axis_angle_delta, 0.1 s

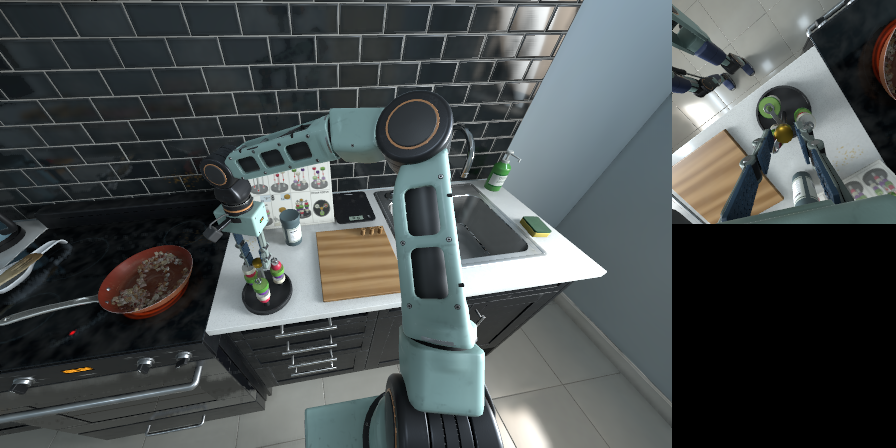R 445 278 167, 0 1 -100, 34 94 0, 39. Base. Camera 3 123 670, 74 -11 -67, -14 -99 0

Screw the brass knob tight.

rotation: 0.00 0.00 1.00 21.5; gripper: 1.6
base: 0.0 0.0 0.0
